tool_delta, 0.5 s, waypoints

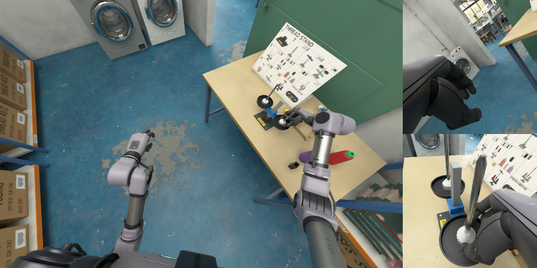R 437 628 343, -45 89 2, 19 8 98, 12, tips 12 27 123, 22 66 125, 5 43 71, -11 40 63, -27 38 57. L -247 619 233, 1 90 43, -10 43 -90, 25, tips 15 -27 124, 22 -67 125, 5 -67 125, -11 -40 66, -27 -38 59. Base. Head 9 67. Camera 738, 0 92 40, 100 0 0

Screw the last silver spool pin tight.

R503496502450509598488t506517496i498482495m500500494r500501495l500501496 L500500500500500500499t500500500i500500500m500500500r500499499l500500500 B500500500
